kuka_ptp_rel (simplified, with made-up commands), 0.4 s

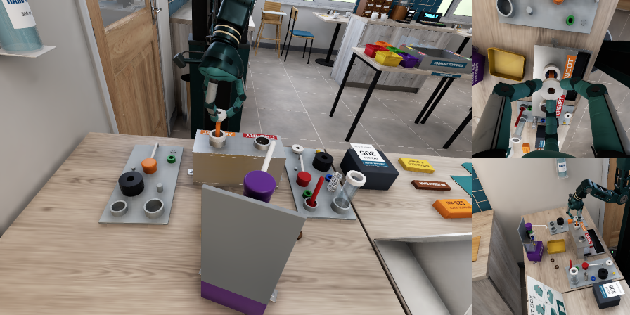R joints -1 -7 135 -18 -92 -157, 361 -29 216, 0 0 -100, -88 47 0, 34, tips 0 -25 152, 22 13 152, -21 12 152. Torso joints 802. Base. Camera 898 -80 505, -77 15 -62, 12 99 10

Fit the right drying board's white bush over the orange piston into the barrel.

PTP_REL {A1 0.09, A2 -3.29, A3 -7.48, A4 -0.23, A5 10.23, A6 3.35}
GRIP(19.1)
